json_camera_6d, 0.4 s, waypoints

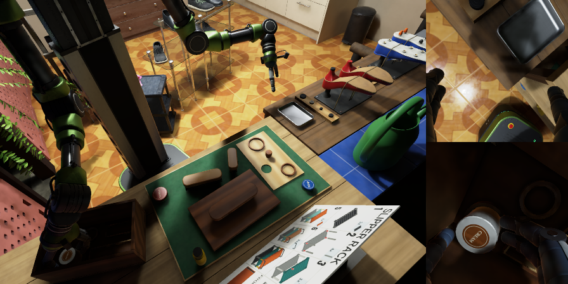R -429 342 719, -4 72 70, 68 -49 54, 58, tips 0 -64 144, 12 11 145, -12 12 145. L 301 -298 1130, 31 75 58, -24 65 -72, 126, tips 0 75 145, 12 -74 147, -12 -74 147. Base. Camera 780, -8 -64 -76
{"right": {"position": [-0.429, 0.342, 0.719], "rotation": [-0.728, -0.498, 0.470, 0.684, -0.488, 0.543], "gripper": 0.058, "thumb": [0.000, -0.064, 0.144], "index": [0.012, 0.011, 0.145], "middle": [-0.012, 0.012, 0.145]}, "left": {"position": [0.301, -0.298, 1.130], "rotation": [0.921, -0.086, -0.380, -0.236, 0.653, -0.720], "gripper": 0.126, "thumb": [0.000, 0.075, 0.145], "index": [0.012, -0.074, 0.147], "middle": [-0.012, -0.074, 0.147]}, "base": [0.000, 0.000, 0.000]}

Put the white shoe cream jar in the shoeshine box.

{"right": {"position": [-0.429, 0.342, 0.718], "rotation": [-0.728, -0.498, 0.471, 0.684, -0.488, 0.542], "gripper": 0.058, "thumb": [0.000, -0.062, 0.148], "index": [0.012, 0.013, 0.146], "middle": [-0.012, 0.014, 0.146]}, "left": {"position": [0.301, -0.298, 1.130], "rotation": [0.921, -0.087, -0.380, -0.236, 0.652, -0.720], "gripper": 0.126, "thumb": [0.000, 0.075, 0.145], "index": [0.012, -0.074, 0.147], "middle": [-0.012, -0.074, 0.147]}, "base": [0.000, 0.000, 0.000]}
